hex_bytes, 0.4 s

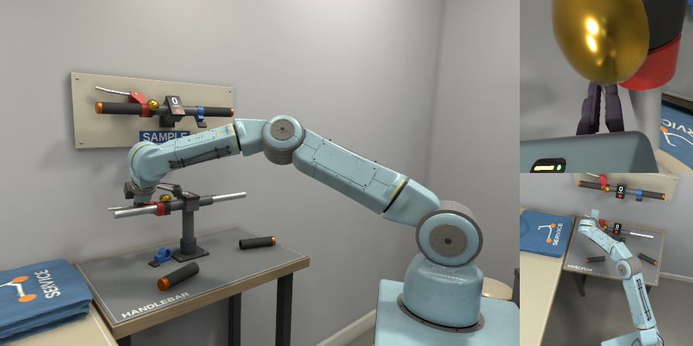R -336 247 926, -37 73 57, 39 68 -62, 7. Base. Camera 410, 0 16 99, 100 -2 0

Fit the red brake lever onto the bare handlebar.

8008008008008008005A2800800800
